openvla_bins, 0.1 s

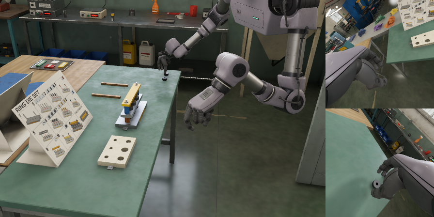R 0 -253 2080, -2 88 48, -42 -44 79, 52, tips 15 14 124, 24 80 125, 5 80 125, -11 40 66, -27 38 60. L 119 52 1061, -1 88 48, 94 -16 31, 36, tips 15 -21 124, 23 -72 125, 5 -72 126, -11 -40 66, -27 -37 59. Base. Camera 869, 2 -88 -48

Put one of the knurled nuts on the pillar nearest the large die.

129 132 136 128 132 130 137 128 128 128 128 128 128 128 128 128 128 128 128 128 128 128 128 128 128 128 128 128 96 128 128 128 128 128 128 128 128 128 128 128 128 128 128 128 128 128 128
